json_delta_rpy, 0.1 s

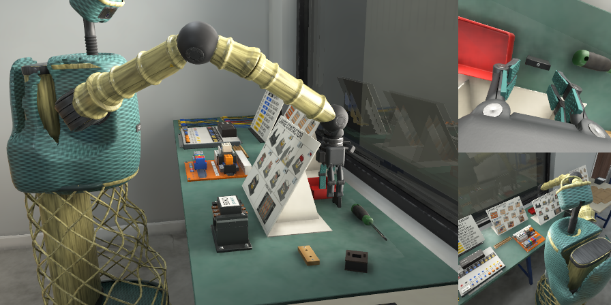R 902 -287 62, -1 0 -100, 19 -98 0, 63. Base. Camera 671 -1631 565, -7 96 -27, 100 6 -3

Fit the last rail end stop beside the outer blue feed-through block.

{"arm": {"position": {"x": -0.1, "y": -0.3, "z": -5.9}, "grip": 0.46}}
